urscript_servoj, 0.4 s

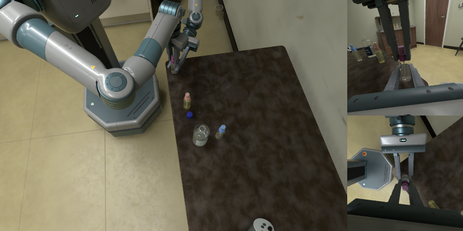R joints 78 1 -93 107 -102 90 15, 431 122 91, 0 0 -100, 100 2 0, 23. L joints 24 61 -66 115 -39 23 -101, 432 114 37, 19 -94 -26, -98 -20 0, 31. Torso joints 659. Camera 834 -349 903, -27 28 -92, 79 61 -4
servoj([1.3668, 0.0159, -1.6215, 1.8623, -1.7864, 1.5750, 0.2645]) # right
rq_move(210) # right
servoj([0.4240, 1.0566, -1.1496, 2.0096, -0.6786, 0.3960, -1.7597]) # left
rq_move(192) # left
set_torso([0.659])

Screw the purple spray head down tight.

servoj([1.2916, 0.0201, -1.5480, 1.8658, -1.8396, 1.6654, 1.2693]) # right
rq_move(223) # right
servoj([0.4098, 1.0559, -1.1350, 2.0034, -0.6656, 0.4063, -1.7745]) # left
rq_move(207) # left
